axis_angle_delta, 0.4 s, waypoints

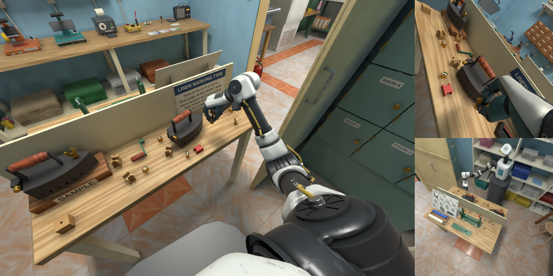R 528 -319 142, 10 2 -99, 68 73 8, 3, tips 15 37 124, 24 55 125, 6 55 125, -10 42 56, -22 42 51. Base. Head -29 47. Camera 77 -43 613, 57 -32 -75, -48 -88 1

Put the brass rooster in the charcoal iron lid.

position: 8.1 0.7 1.4; rotation: -0.67 -0.70 -0.23 0.4; gripper: 0.0; thumb: 0.2 1.5 -0.6; index: -0.2 -0.9 -0.3; middle: -0.1 -0.7 -0.4; ring: 0.0 -0.1 0.1; little: 0.0 0.0 0.0
base: 0.0 0.0 0.0
